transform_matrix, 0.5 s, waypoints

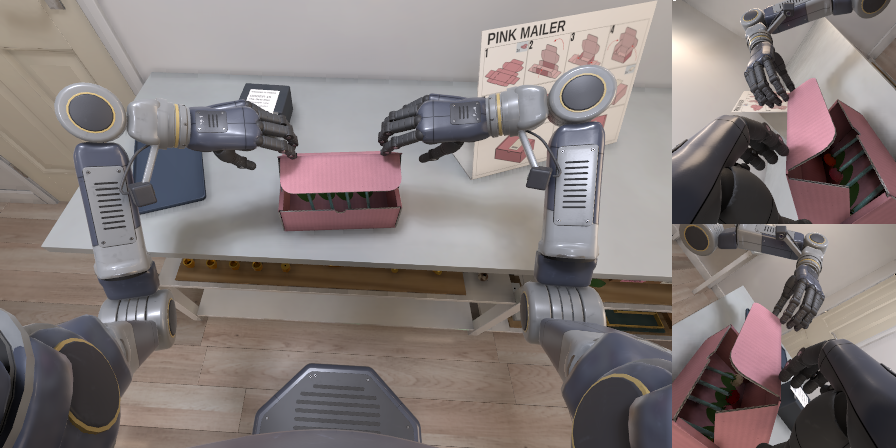R 498 -97 177, 31 41 -86, -13 91 39, 65, tips 15 6 124, 21 86 126, 4 87 125, -13 88 121, -28 90 109. L 472 138 178, 39 -34 -86, -7 92 -39, 66, tips 15 -6 125, 21 -88 126, 4 -88 126, -13 -87 122, -27 -86 110. Base. Camera 103 4 564, 53 3 -85, 5 -100 0
right matrix: -0.940 -0.134 0.313 0.498 0.006 0.913 0.408 -0.097 -0.340 0.386 -0.858 0.177; gripper: 0.065; thumb: 0.015 0.006 0.124; index: 0.021 0.086 0.126; middle: 0.004 0.087 0.125; ring: -0.013 0.088 0.121; little: -0.028 0.090 0.109
left matrix: -0.920 -0.068 0.385 0.472 -0.208 0.919 -0.336 0.138 -0.331 -0.389 -0.860 0.178; gripper: 0.066; thumb: 0.015 -0.006 0.125; index: 0.021 -0.088 0.126; middle: 0.004 -0.088 0.126; ring: -0.013 -0.087 0.122; little: -0.027 -0.086 0.110
base: 0.000 0.000 0.000

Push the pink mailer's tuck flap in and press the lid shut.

right matrix: -0.947 -0.178 0.268 0.558 -0.041 0.893 0.449 -0.082 -0.319 0.414 -0.852 0.168; index: 0.021 0.087 0.126; little: -0.028 0.089 0.109
left matrix: -0.857 -0.347 0.381 0.474 -0.478 0.811 -0.338 0.131 -0.192 -0.472 -0.861 0.213; middle: 0.004 -0.087 0.126; ring: -0.013 -0.088 0.122; little: -0.027 -0.090 0.109
